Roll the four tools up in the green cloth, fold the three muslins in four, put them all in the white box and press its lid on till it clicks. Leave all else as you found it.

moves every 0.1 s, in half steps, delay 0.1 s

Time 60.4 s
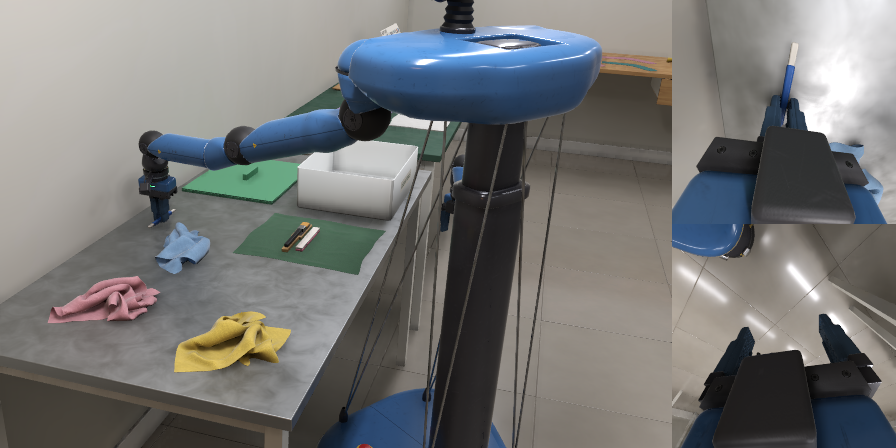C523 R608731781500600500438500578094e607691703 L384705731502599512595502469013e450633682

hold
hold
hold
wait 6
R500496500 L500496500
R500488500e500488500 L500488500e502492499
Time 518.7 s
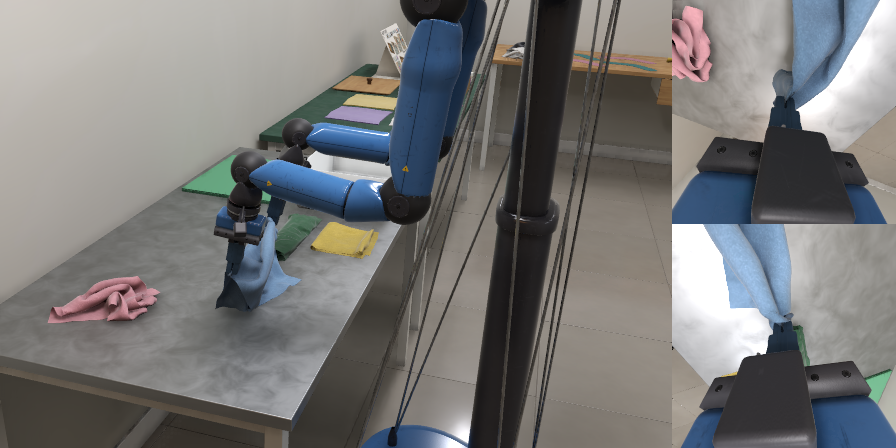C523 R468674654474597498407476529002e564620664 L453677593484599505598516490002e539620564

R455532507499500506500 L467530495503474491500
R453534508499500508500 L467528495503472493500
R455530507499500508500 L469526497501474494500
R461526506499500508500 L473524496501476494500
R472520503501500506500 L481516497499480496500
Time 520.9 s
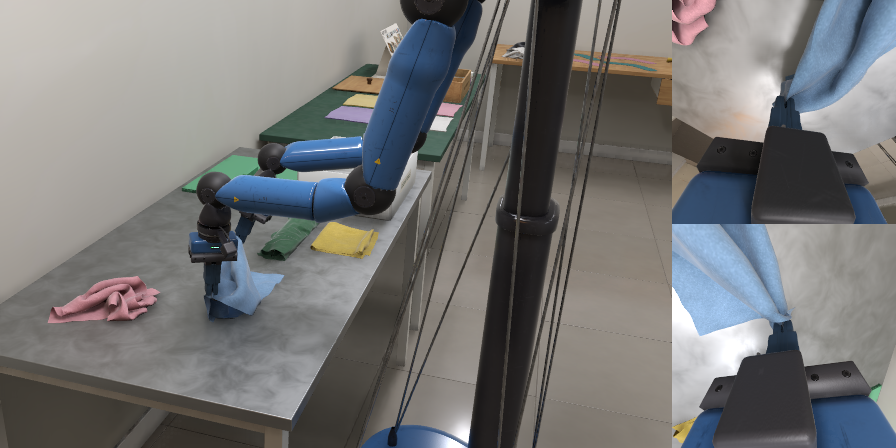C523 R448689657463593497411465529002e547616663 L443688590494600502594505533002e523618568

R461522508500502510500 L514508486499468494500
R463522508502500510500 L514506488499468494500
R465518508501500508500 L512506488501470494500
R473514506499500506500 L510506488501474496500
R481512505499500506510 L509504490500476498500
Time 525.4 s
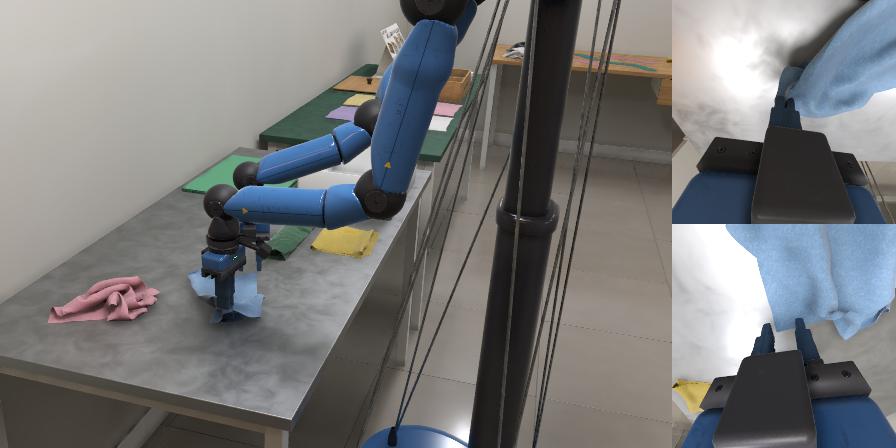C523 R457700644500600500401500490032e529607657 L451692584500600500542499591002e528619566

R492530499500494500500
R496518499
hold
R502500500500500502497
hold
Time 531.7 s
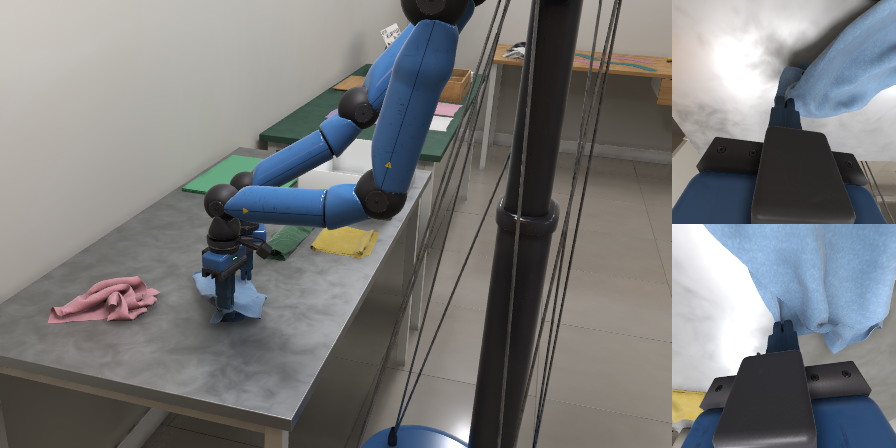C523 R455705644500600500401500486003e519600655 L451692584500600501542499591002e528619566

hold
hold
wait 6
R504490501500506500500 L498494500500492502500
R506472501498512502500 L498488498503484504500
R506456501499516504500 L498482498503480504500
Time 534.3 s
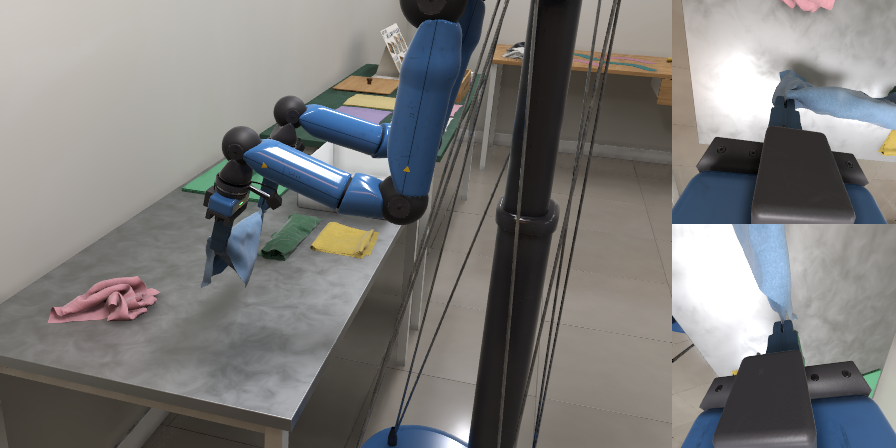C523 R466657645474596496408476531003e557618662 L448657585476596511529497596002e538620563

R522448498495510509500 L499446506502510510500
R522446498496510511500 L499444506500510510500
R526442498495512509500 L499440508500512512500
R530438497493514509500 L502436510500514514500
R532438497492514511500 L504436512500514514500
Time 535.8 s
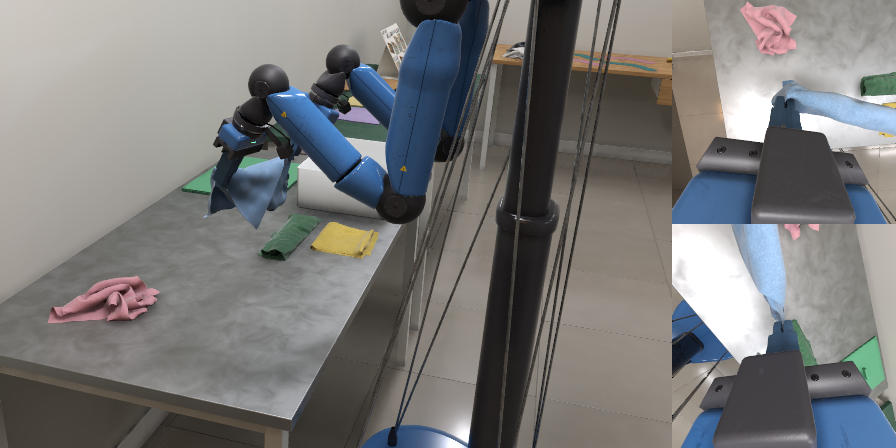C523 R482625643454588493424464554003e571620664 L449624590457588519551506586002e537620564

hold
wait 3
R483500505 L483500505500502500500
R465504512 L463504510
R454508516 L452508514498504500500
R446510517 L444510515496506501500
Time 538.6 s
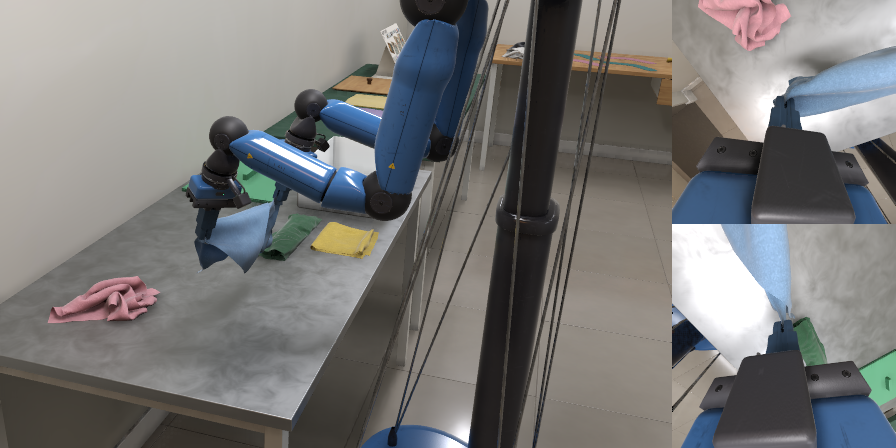C523 R476656647471596496418478553003e568620664 L440656590474596512584516552002e530619565

R552524483501500494500 L549524480493514497500
R550524484501500494500 L549524480495514495500
R546524484499500494500 L543524481495514495500
R540526485499500494500 L536526484493514497500
R527528490501500494500 L527528490493514497500
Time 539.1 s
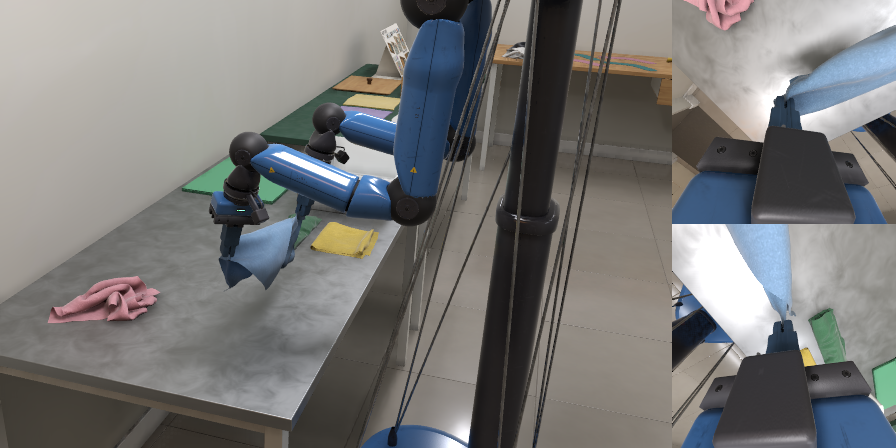C523 R489662643477597496417482553003e578620666 L453663585479597510591516540002e541620563

R515530495501500494500 L515528493493516497500
R502532502501500494500 L500532498495516495500
R487534508501500494500 L487536504495516495500
R476536512501500492500 L473538510493516495500
R468538515501500492500 L466538514493518495500
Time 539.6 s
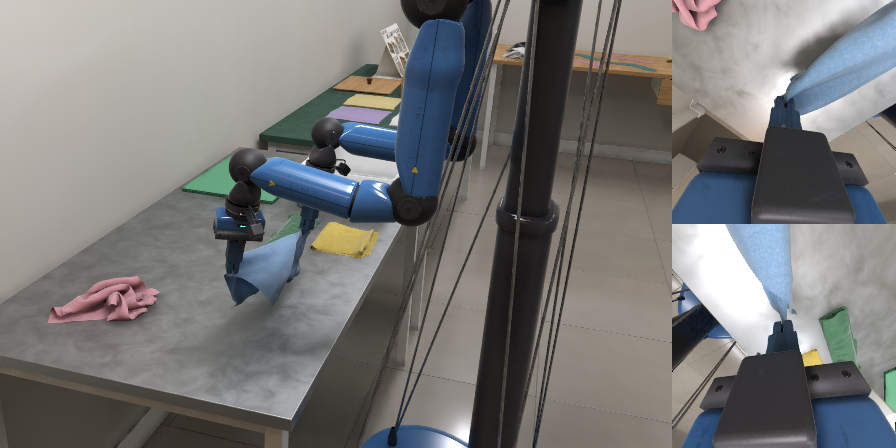C523 R490672643482598498416486553003e578620666 L454672584484598508596513525002e542620563

R466538518501500494500 L466536516495516495500
R467536520501500494500 L466534516497516496500
R465534520501500494500 L462534518495516497500
R461534521501500494500 L461536521495516495500
R461534521501500496500 L461536521495516495500
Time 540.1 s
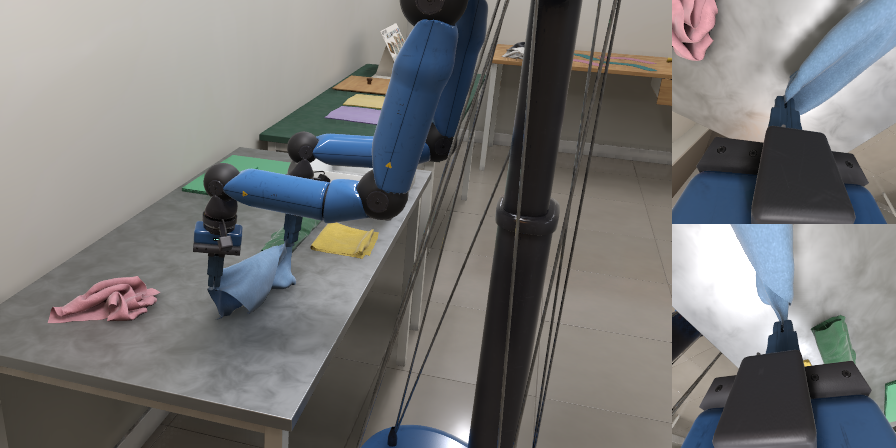C523 R481682648489599498416492553003e567620664 L444682589490599505599509508002e528619566

R463532520501500496500 L463532520497516496500
R470524515501500496500 L470522515498512498500
R479514509 L481514509498508498500
R491506506500500500500 L493506505
hold
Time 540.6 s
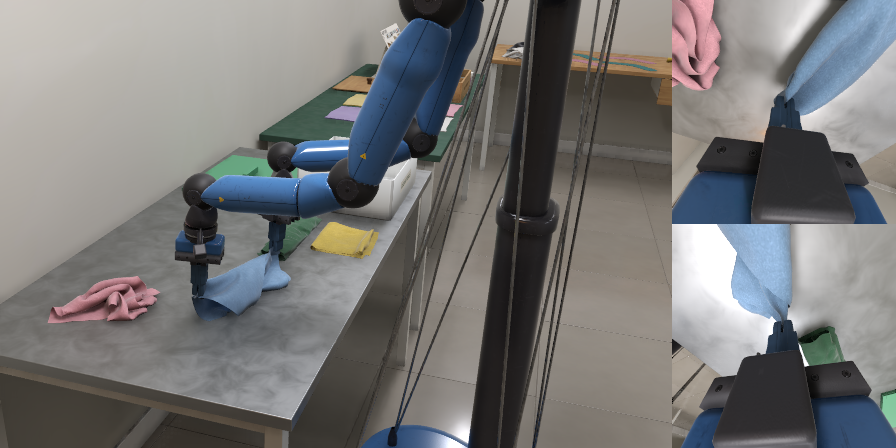C523 R472689652493600499415495553003e555618663 L436689593494600503600506497002e515615570

hold
L500498500
hold
R500498500 L500498500
R505488503 L506488499
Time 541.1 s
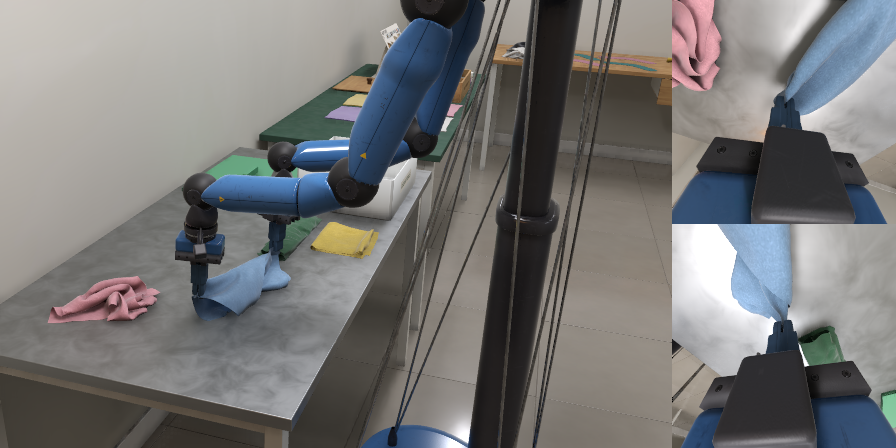C523 R472689652493600499415495553003e555618663 L436689593494600503600506497002e515615570

R511476506500498502500 L514476500502502502500
R515466508501494504500 L522466500503504504500
R520460509503494506500 L530460499501504504500
R522454511503494506500 L532454499501504506500
R522452513501494506500 L534452498503502506500
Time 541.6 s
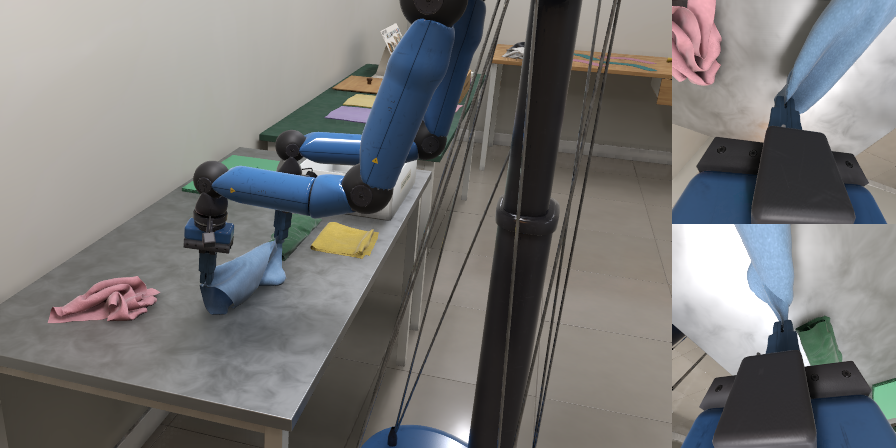C523 R476681654490599500414491550003e560619663 L441681593491599504599509495002e522617569

R524452512501494506500 L536452500503502504500
R526454512503492506500 L538454500503504504500
R527456514503492506500 L538456500503504506500
R527460514503494506500 L540460499505502505500
R528464512503494506500 L543464501505500505500
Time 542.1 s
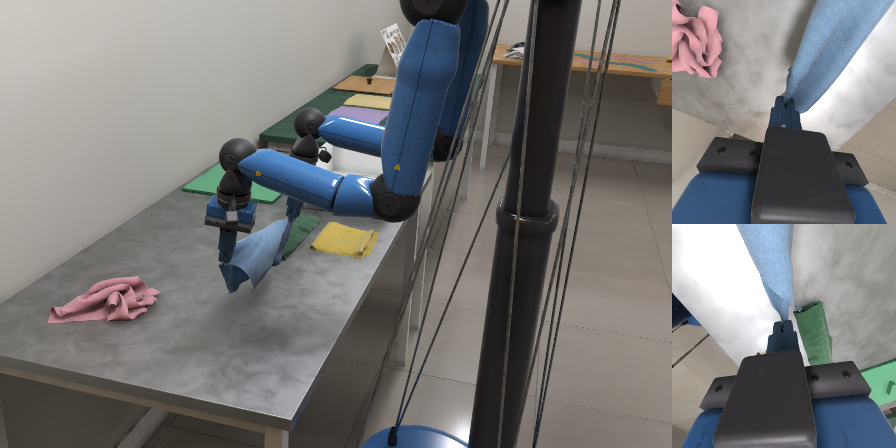C523 R483668658484599500411485543003e571620665 L451668593486599508599515492002e534620565

R530468511501492506500 L545468501505500505500
R533470513501492508500 L549470500505498505500
R539470514504494510500 L555470501505498507500
R543470513504494510500 L559470503505498507500
R543470513502492510500 L559470503507498507500
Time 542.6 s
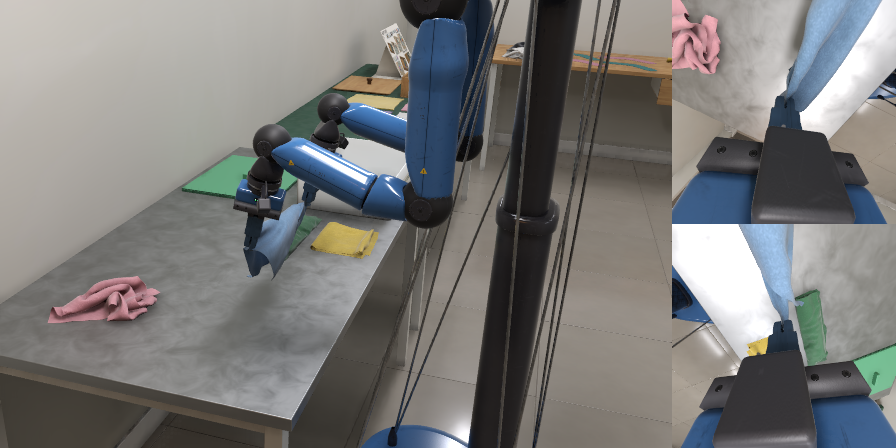C523 R492659662476597501410477537003e583620666 L465659593479597512597522495002e549620560

R541472514502492510500 L559472501507498507500
R538476512503492508500 L555476501505496507500
R534480511503494508500 L547480502505496507500
R528482510501496508500 L541484501505498505500
R521488507 L528488499505498503500
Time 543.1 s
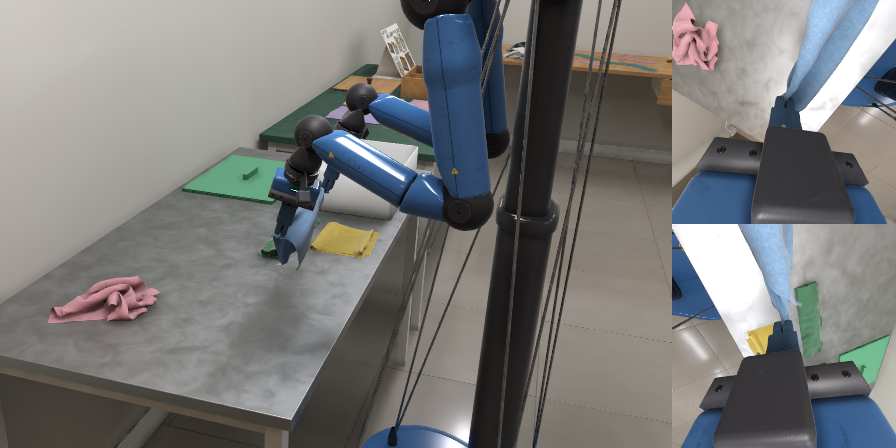C523 R503652665467595501410469530003e598618666 L480652594472595517596529499002e565617552

R513494504502498502500 L518492499
R504496501 L508496501
hold
hold
hold
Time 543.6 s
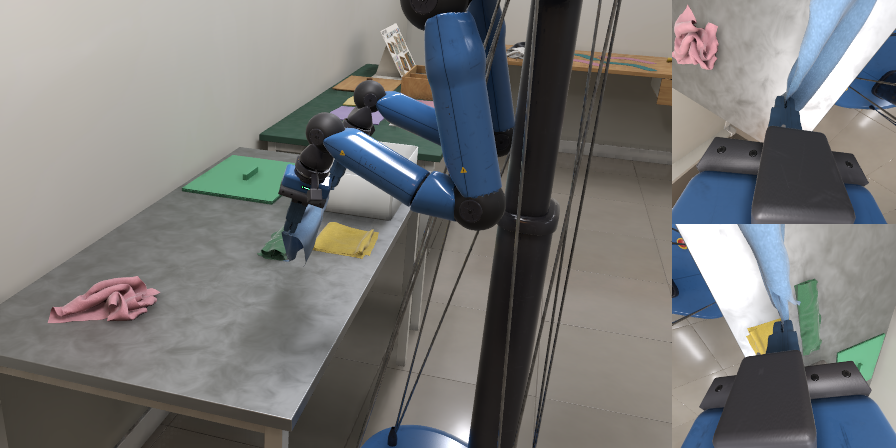C523 R505650666466594501410467529003e602616665 L484650594471594518596529500002e570616549

hold
R502500502 B499501500
B493502500
B482505500
B468508500
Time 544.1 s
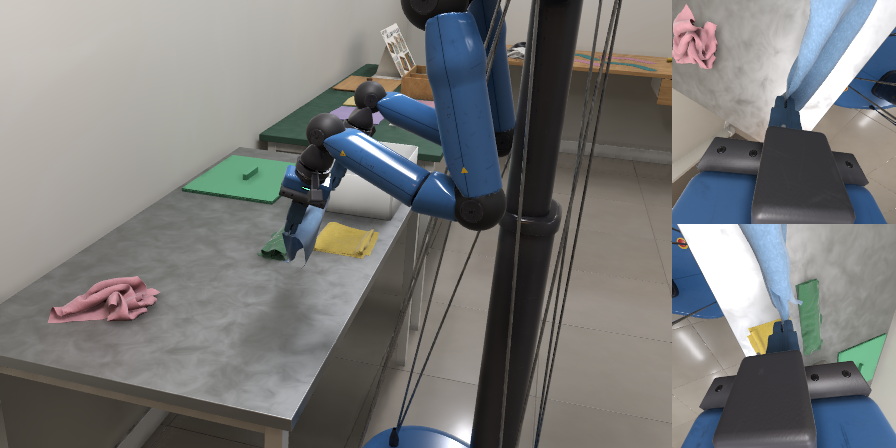C523 R507651665466594501410468529003e603616665 L485651593471594518596529500002e571616549

R509496494500500502500 B456511500
R513494492 B448513500
B444514500
B444514500
B448514500
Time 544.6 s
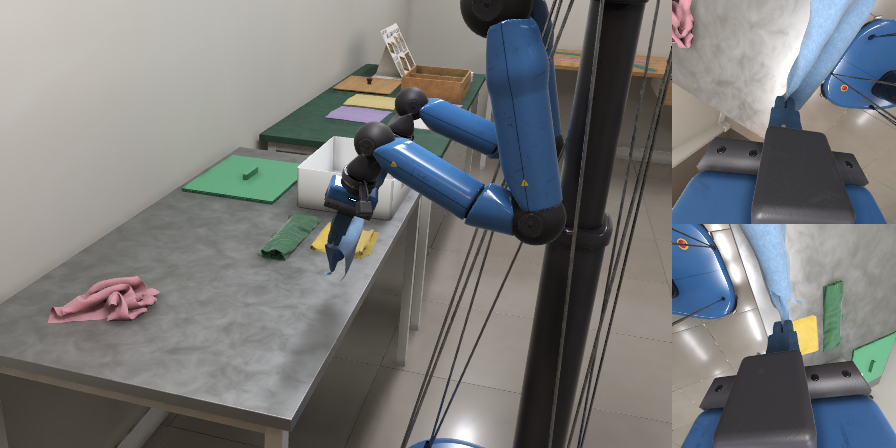C523 R532650650466594501410467529003e625616652 L510650578471594518596530500002e592616536

B456512500
B465509500
B478506500
B491502499
hold
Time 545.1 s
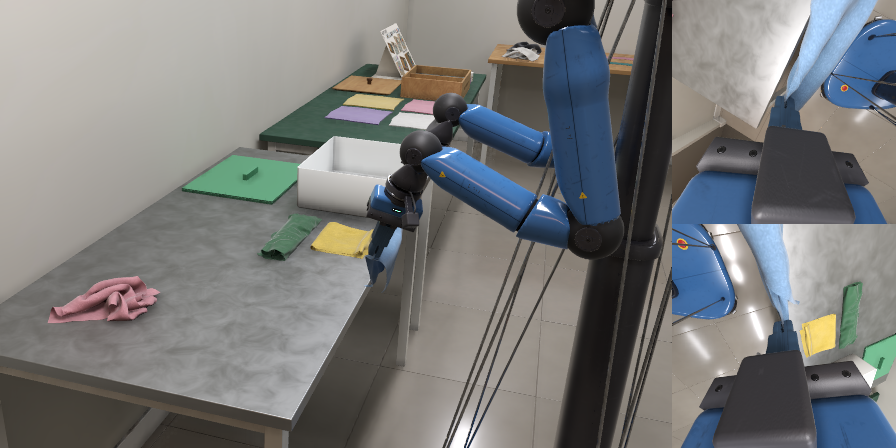C523 R549650639465594501410466529003e645616639 L527650567471594518595530500002e612616524

hold
hold
hold
hold
hold
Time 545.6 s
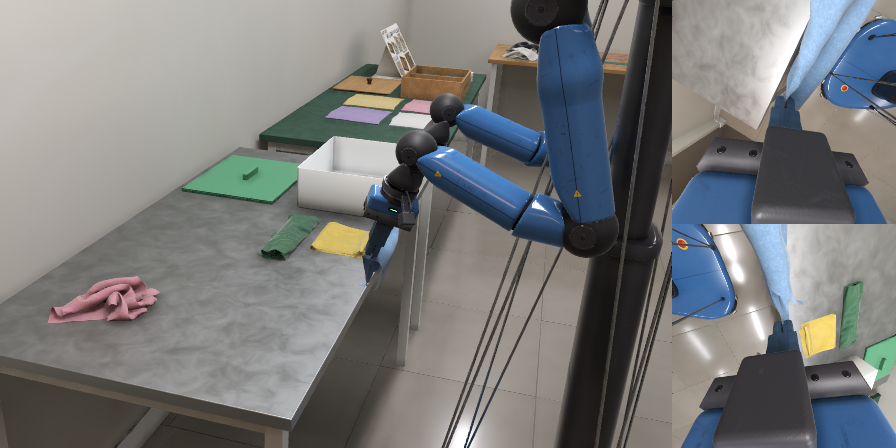C523 R547651640466594501410467529003e645616640 L525651569471594518596529500002e612616524

hold
hold
hold
hold
hold
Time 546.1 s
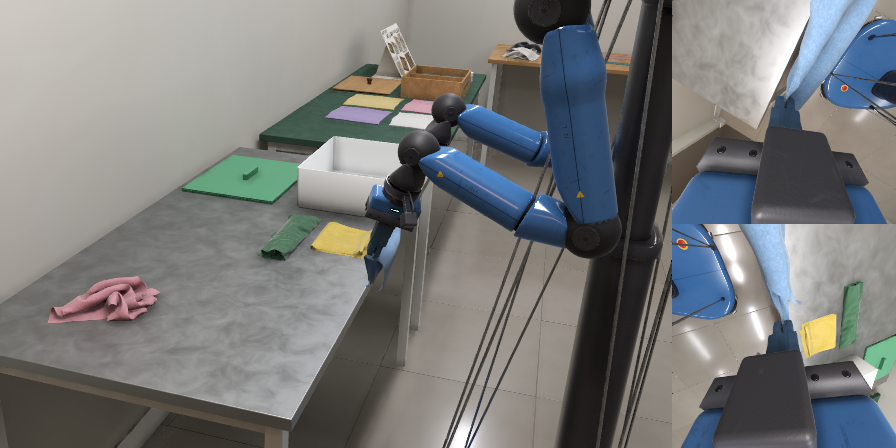C523 R548651640466594501410467529003e645616639 L526651569471594518596529500002e612616524

hold
hold
hold
hold
R502512500500500498500 L502512500498502498500
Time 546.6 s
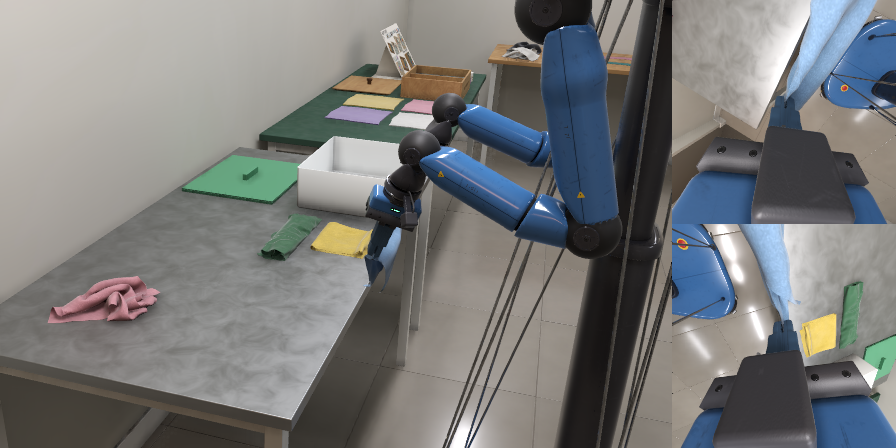C523 R548651640466594501410467529003e645616639 L526650568471594518596529500002e612616524

R508524499499500496500 L508524497497504496500
R512534496501500494500 L511534494495504495500
R511538494501500492500 L511540492493506495500
R510544496498500490500 L511544492493506495500
R510548496498500490500 L511546492495506495500
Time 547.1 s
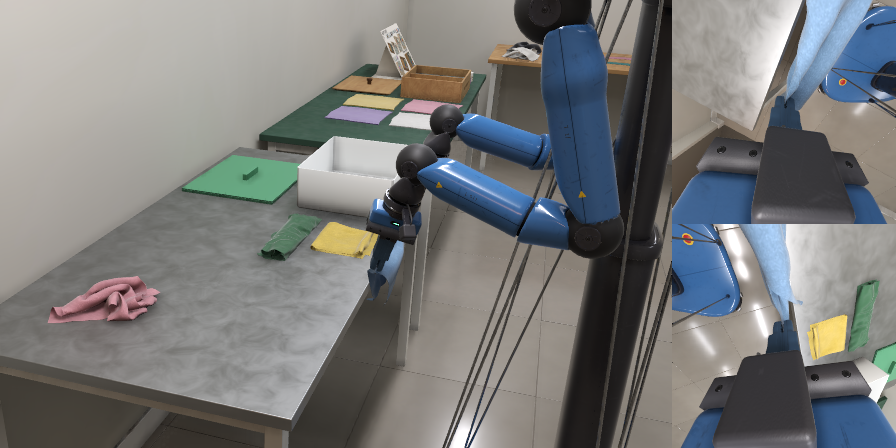C523 R550659639471596501408472529003e646616640 L528659567475596515597526495002e613615523

R510548496501500492500 L509548492495506493500
R508548497501500492500 L507548495495504493500
R506544497499500492500 L505544495495504495500
R504540497499500494500 L503542495495502495500
R500538500501500494500 L499540496495500495500
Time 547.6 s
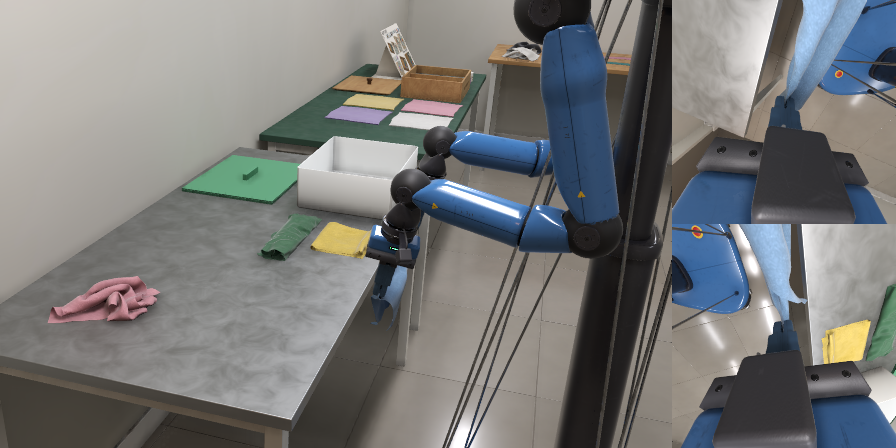C523 R552672638479598500407480529003e645616640 L530672566482598511598519489002e613616523

R496538501 L495538497
R492538501499500496500 L492538499497500496500
R490538502499500494500 L490538500497500496500
R486536502 L486534500497500496500
R486534502499500496500 L484532501
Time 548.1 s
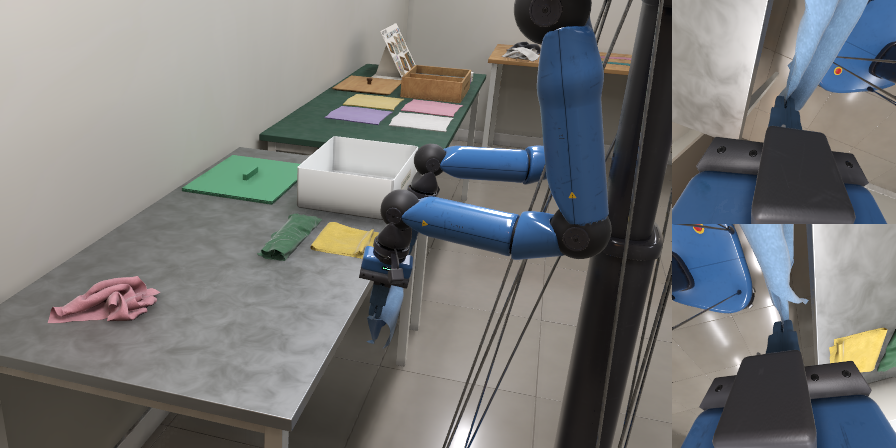C523 R550683638484599500406484529003e640618640 L528683565486599509598515489002e609617526

R484528503 L482528503498500498500
R482522503502500498500 L482522503497500496500
R480516503502500498500 L480516501
R476510504500500498500 L478512502
R472508505500500498500 L472508505498500498500
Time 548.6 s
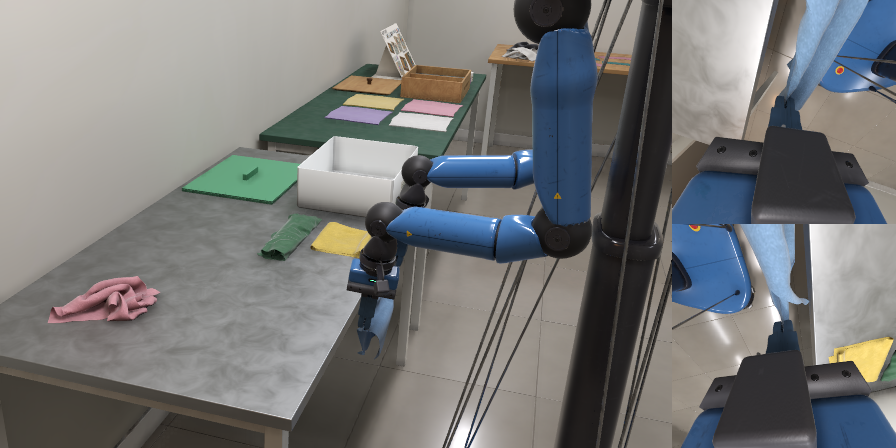C523 R545690639486599500405487529003e633619640 L523690566489599507599512489002e602619529

R469510507499500496500 L466508506
R463508508 L463508508
R459506509500500498500 L459508509500500498500
R457506509 L457506507
R455504509502500498500 L455504507498500498500
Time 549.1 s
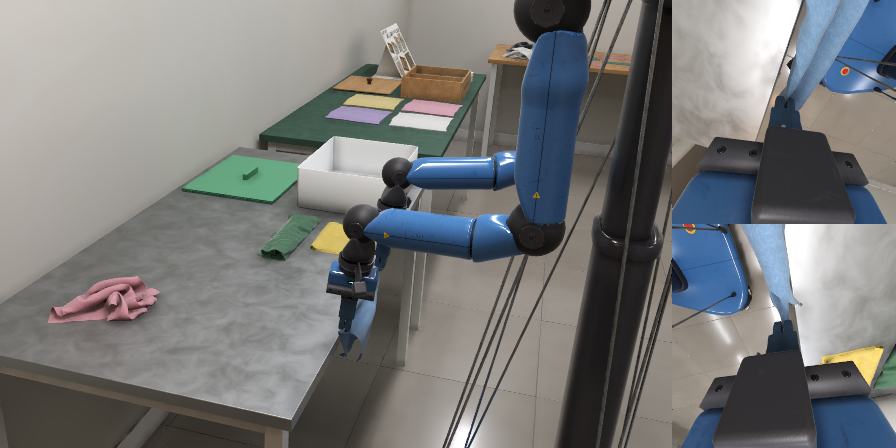C523 R535692641489599500405489529003e622620639 L513692568490599506599510489002e593620534

R453502510 L453502510
R453502510 L453502510
R453502512 L453502510
R455502511 L455500509
R455500509 L455500509
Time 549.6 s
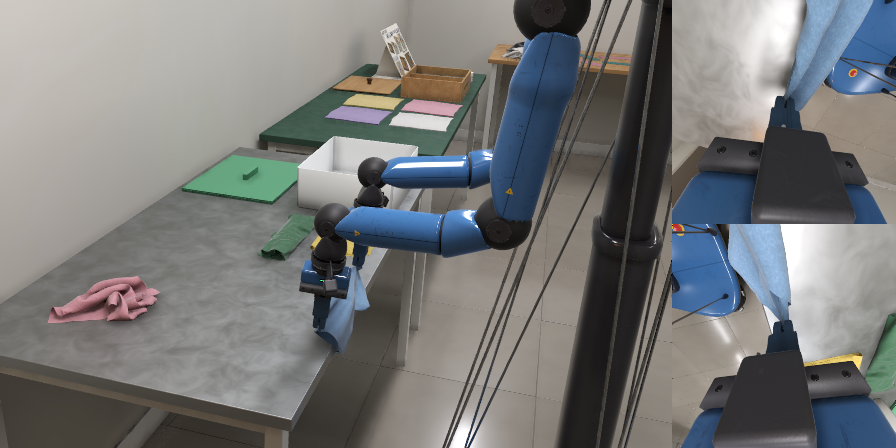C523 R522693644490599500405490529003e608620640 L500693570491599505599510488002e580620539

R453498510501500504500 L453500510502500502500
R451498512499500506500 L451498510503500506500
R451500512499500506500 L449498512503500508500
R449500512501500508500 L449500512505500507500
R449498512502500510500 L449500512505500507500
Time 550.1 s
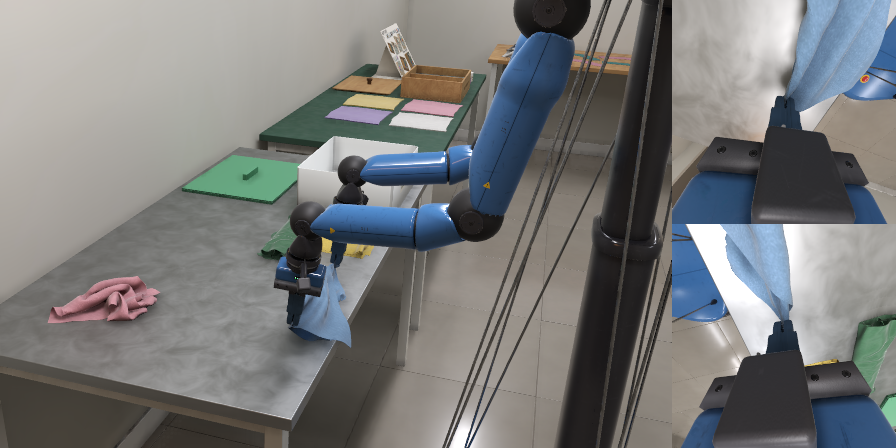C523 R508694647486599500405486529003e596618641 L486694574487599508598513489002e568618543

R449498512502500512500 L449498510506500509500
R447498513500500512500 L447498511506500511500
R447498513500500512500 L449498512506500511500
R449498512502500512500 L449498512506500511500
R453500512502500512500 L451498512506500511500
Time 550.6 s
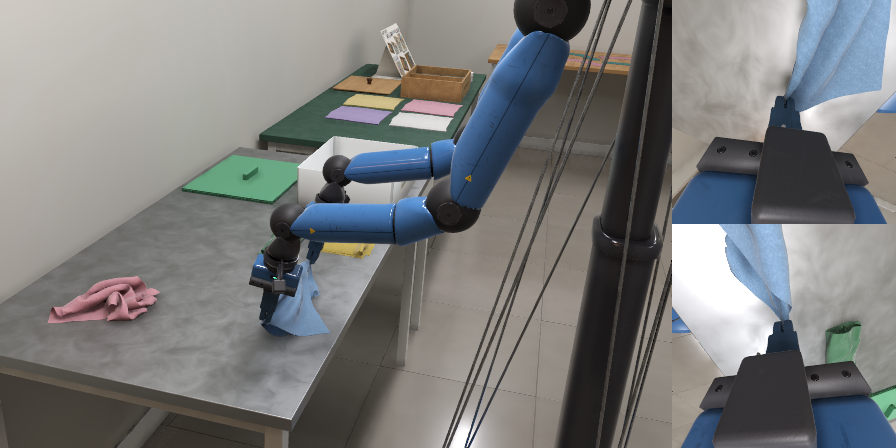C523 R494694650475597500407476529003e586614642 L472693577479597513597523490002e559616545

R453498512500500514500 L451498512506500511500
R449498512501502516500 L449498510508500513500
R446500515501502516500 L447498511509500515500
R444498515501500518500 L443500513510500514500
R443498513501500520500 L444500515511500516500
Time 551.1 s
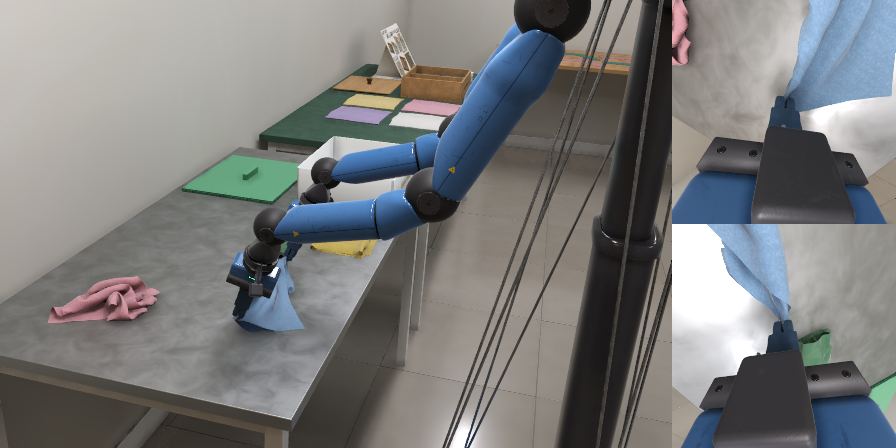C523 R479694654462592501412463529003e576610644 L457694580467592520593535492002e549612547

R449500512501500520500 L449498512509500517500
R457498511501500518500 L455498509509500515500
R469498509500500512500 L467498508508500511500
R479498506501500508500 L481498505505500507500
R490498504 L492498501
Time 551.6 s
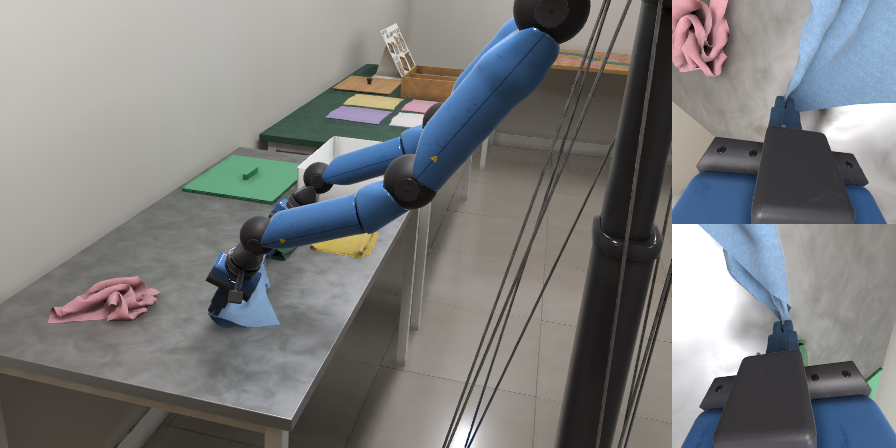C523 R467694656448586501418450529003e567605646 L445694583456586527588547495002e540606549

R500498500500500502500 L498498498500500502500
hold
hold
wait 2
L500500502
hold
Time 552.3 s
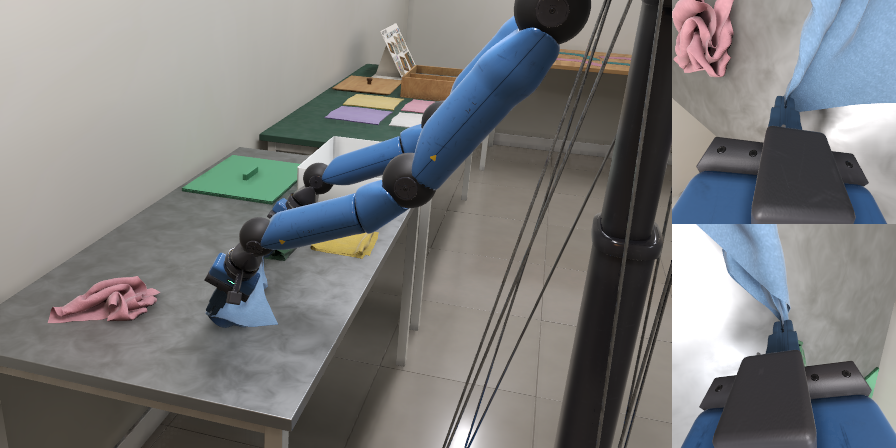C523 R466693656447585502419449528003e567604646 L444693583455585528588548495002e539606549

hold
hold
R500504500e498502500 L502504500e500506500
R500518500e498516500 L500518500e500518500
R500532500e500534500 L500532500e500534500
R500540502e500542500 L500538500e502542500
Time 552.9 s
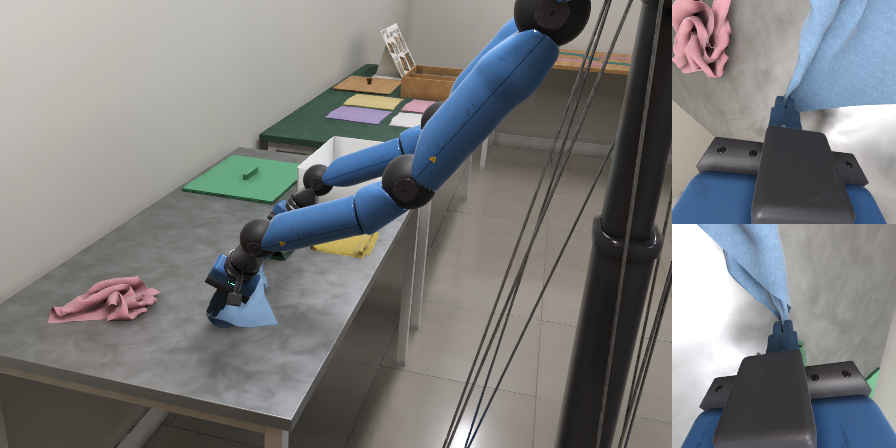C523 R467695656447585502419449528003e566605646 L444695583455585528588548495002e539607549

R498536502e500538500 L500536500e502540500
R498522500e500526500 L500522500e502526500
Re500510500
hold
R502500500
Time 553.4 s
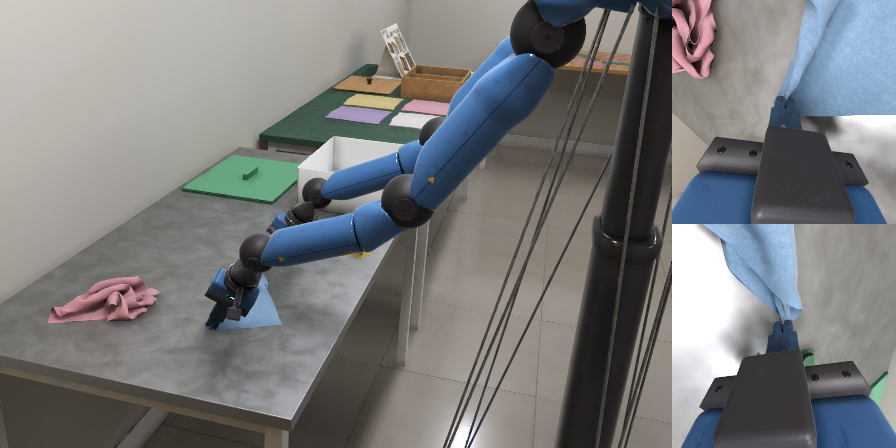C523 R466703657447585502419449529003e566614646 L444702584455585528588548495002e539616549

hold
hold
L500500498500500500510
L500500498500500500517
L497498496
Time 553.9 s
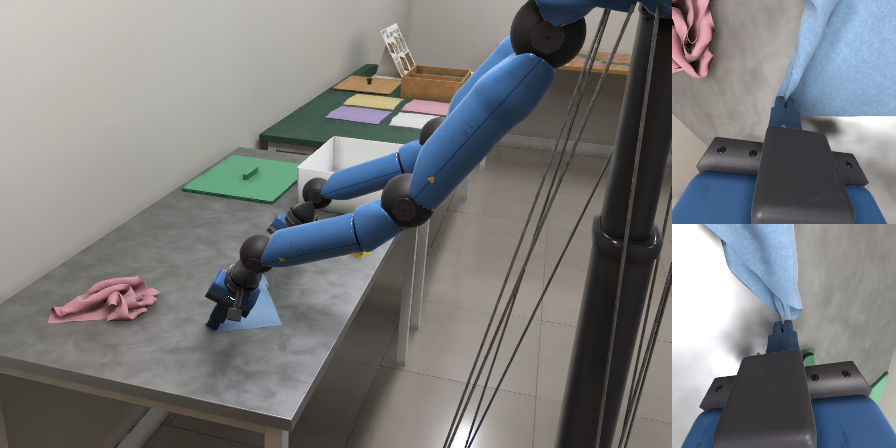C523 R466703657447585502419449528003e566613646 L444703583455585528588548495002e539616549

L497498496500500500526
L497498496
L504502497500500500512
L503502495
L507502495500500498503
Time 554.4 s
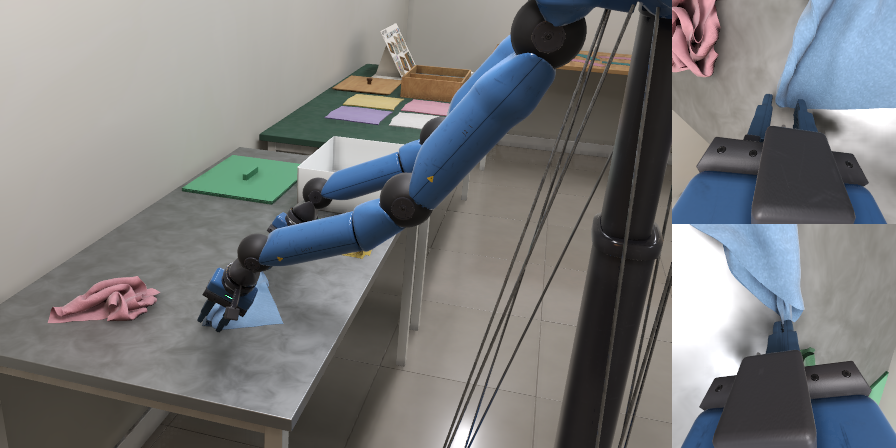C523 R466703657447585502419449529003e566613646 L443701583454584528587549496037e539615549

L509490494497500496500
L512474496497498494500
L512456496499496492500
L517452495496494488500
L522464498495492485500
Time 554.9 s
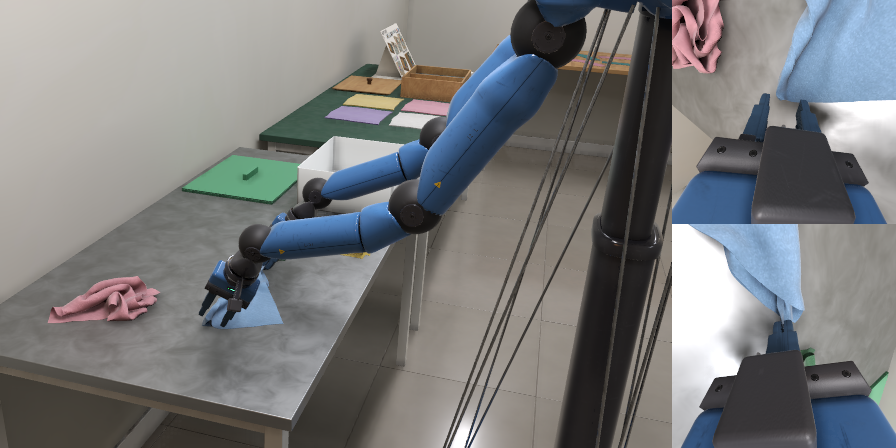C523 R466703656447585502419449528003e566614646 L445696582457586527589545496040e543618547

L525480504495492483496
L532490509493490481500
L539494514492488479493
L543494517492486477500
L544494519490484477494
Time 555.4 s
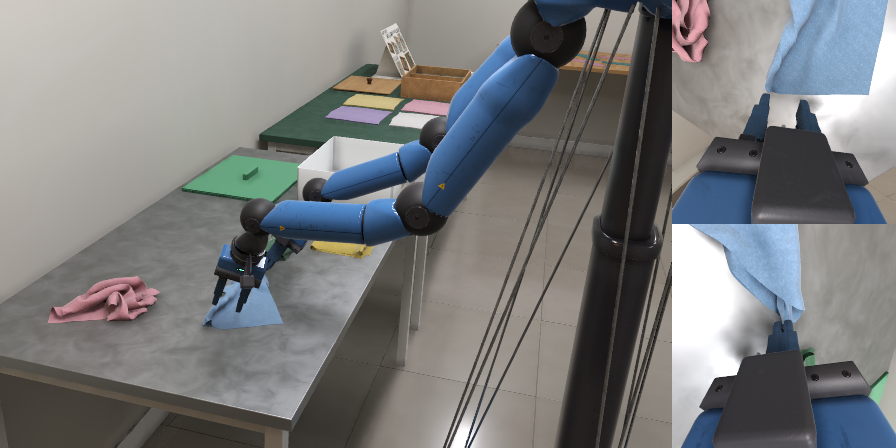C523 R466703657447585502419449528003e566613646 L453690583471594518596529503037e546619549

L544496521490484477500
L544502519490484477500
L544518521490482477500
L544532523490480477500
L537532518491484481500
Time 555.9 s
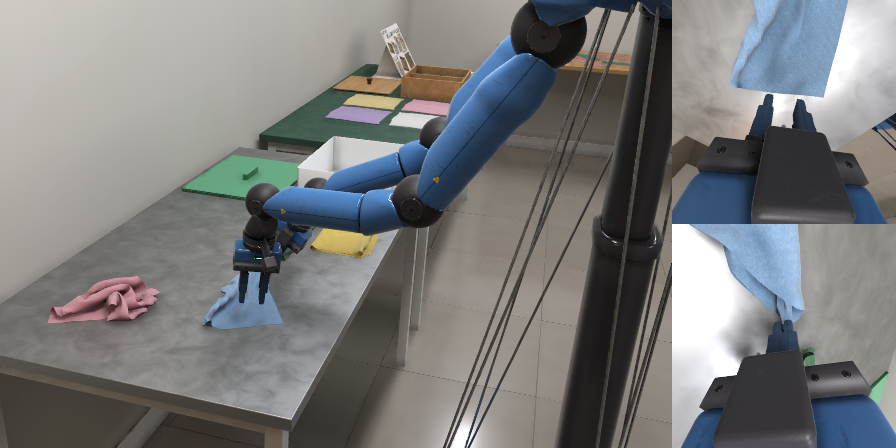C523 R466703657447585502419449528003e566613646 L466691589490599506598509517031e544617555

L529526514492488487500
L515514508
L507504503500498498500
hold
hold
